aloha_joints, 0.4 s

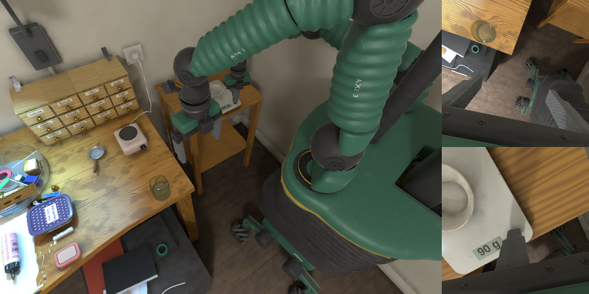R joints -13 77 5 57 -6 46 43, 602 -52 738, 0 0 -100, -42 -91 0, 0. L joints 28 5 -5 125 1 49 -33, 334 370 1022, 0 0 -100, 0 -100 0, 110. Torso joints 653. Base. Camera 5 598 1580, 42 -40 -82, -67 -75 2
[0.486, 0.089, -0.081, 2.189, 0.011, 0.864, -0.573, 1.00, -0.221, 1.341, 0.079, 0.993, -0.104, 0.810, 0.745, 0.00, 0.653, 0.000, 0.000, 0.000]

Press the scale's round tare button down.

[0.485, 0.090, -0.081, 2.188, 0.011, 0.864, -0.573, 1.00, -0.222, 1.367, 0.077, 0.975, -0.103, 0.801, 0.744, 0.00, 0.653, 0.000, 0.000, 0.000]
